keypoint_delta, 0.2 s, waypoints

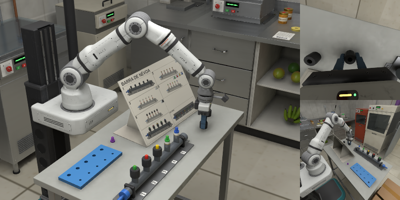R 239 968 1638, -1 100 0, -24 0 -97, 34. Camera 987, 0 46 89, 100 1 0

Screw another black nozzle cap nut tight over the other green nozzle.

R499493499497501491505501510
